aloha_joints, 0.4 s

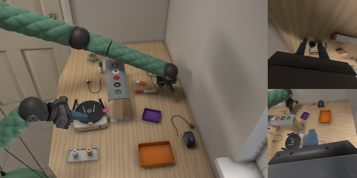R joints -10 -5 -22 138 -5 -75 -6, 569 -14 282, 75 29 -59, 36 -93 0, 0. L joints 54 23 -60 41 31 -83 -69, 965 442 17, -2 45 -89, -100 -4 0, 38. Torso joints 924. Base. Camera 742 -652 1078, 3 71 -71, 100 -3 1
[0.939, 0.402, -1.039, 0.714, 0.547, -1.441, -1.197, 0.35, -0.182, -0.088, -0.380, 2.405, -0.083, -1.313, -0.102, 0.00, 0.924, 0.000, 0.000, 0.000]

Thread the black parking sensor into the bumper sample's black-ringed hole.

[0.938, 0.399, -1.040, 0.706, 0.547, -1.435, -1.199, 0.00, -0.181, -0.088, -0.380, 2.405, -0.082, -1.313, -0.102, 0.00, 0.924, 0.000, 0.000, 0.000]
